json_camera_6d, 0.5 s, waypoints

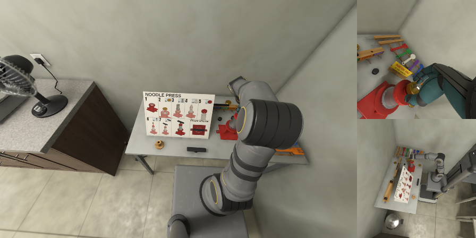R 355 -39 659, 0 59 81, 100 -2 2, 37, tips 13 15 104, 18 64 106, 3 64 105. Base. Head 3 54. Camera 737, 0 -59 -81
{"arm": {"position": [0.355, -0.039, 0.659], "rotation": [-0.031, -0.805, 0.592, 0.999, -0.023, 0.022], "gripper": 0.037, "thumb": [0.013, 0.015, 0.104], "index": [0.018, 0.064, 0.106], "middle": [0.003, 0.064, 0.105]}, "base": [0.000, 0.000, 0.000], "head": [0.051, 0.944]}

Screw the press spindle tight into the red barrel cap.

{"arm": {"position": [0.352, -0.038, 0.659], "rotation": [-0.812, -0.473, 0.343, 0.584, -0.649, 0.487], "gripper": 0.037, "thumb": [0.013, 0.014, 0.104], "index": [0.018, 0.064, 0.105], "middle": [0.004, 0.065, 0.105]}, "base": [0.000, 0.000, 0.000], "head": [0.049, 0.942]}
